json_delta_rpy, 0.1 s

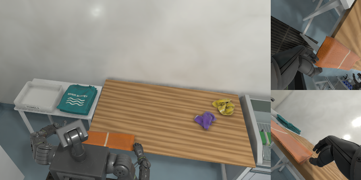R 441 -240 58, 61 34 -72, 67 27 70, 22, tips 13 22 104, 18 57 105, 3 57 105, -10 57 102, -24 59 92. L 466 231 43, -21 -98 -4, -21 0 98, 21, tips 13 -23 105, 18 -56 105, 3 -56 105, -10 -57 102, -23 -58 92. Base. Camera -454 -319 1651, 69 7 -72, 14 -99 3

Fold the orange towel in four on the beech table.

{"left": {"grip": 0.27}}
